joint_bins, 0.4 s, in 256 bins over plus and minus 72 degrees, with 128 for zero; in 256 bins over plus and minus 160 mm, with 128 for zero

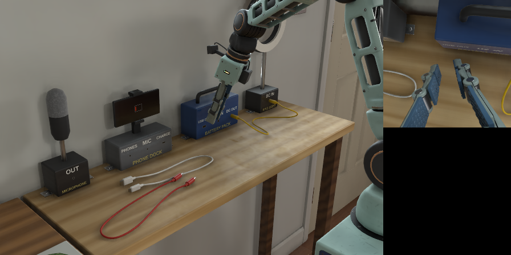R joints 0 18 -13 102 20 46 -45, 573 -50 92, 31 12 -94, 36 -93 0, 26. Torso joints 249. Base. Camera -254 838 575, 66 -64 -40, -70 -72 -1

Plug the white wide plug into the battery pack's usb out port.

121 131 139 122 131 138 97 48 127 128 128 128
